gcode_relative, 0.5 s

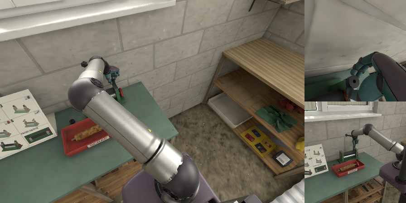R 751 13 158, -1 0 -100, 75 -66 -1, 28, tips 14 24 124, 23 67 125, 5 68 125, -10 43 56, -22 42 51. Base. Camera 11 120 803, 55 -30 -78, -47 -88 0

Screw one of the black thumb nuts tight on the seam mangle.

G91 G1 X-1.3 Y1.0 Z-0.8 A0.0 B0.0 C47.2 S31.0
M100 (thumb) 0.5 -1.0 0.1
M100 (index) 0.0 1.2 0.0
M100 (middle) 0.0 1.1 0.0
M100 (ring) 0.1 -1.2 4.3
M100 (little) -0.2 -0.8 1.6
